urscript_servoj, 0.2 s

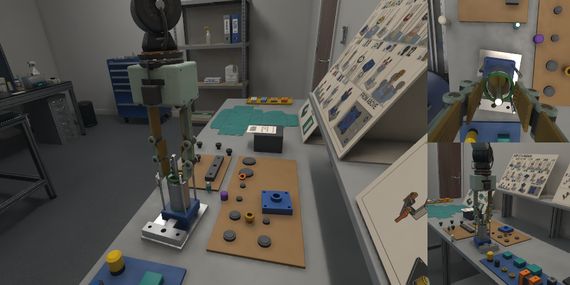R joints -14 29 120 -3 32 133, 645 146 954, 0 -3 -100, 89 -45 1, 52. Torso joints 99. Camera 707 -368 1248, 6 91 -42, 99 -9 -5
servoj([-0.2482, 0.5071, 2.0943, -0.0517, 0.5516, 2.3291])
rq_move(180)
set_torso([0.099])

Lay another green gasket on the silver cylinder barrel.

servoj([-0.2485, 0.5183, 2.1063, -0.0532, 0.5204, 2.3302])
rq_move(192)
